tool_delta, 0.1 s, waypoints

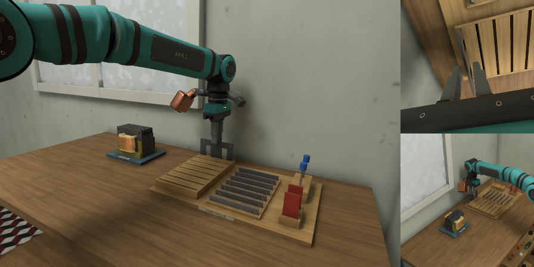R 58 226 753, 0 100 0, -50 0 -87, 20. Camera 324, 0 27 96, 100 -1 0

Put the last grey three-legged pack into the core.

R500500499500500501480
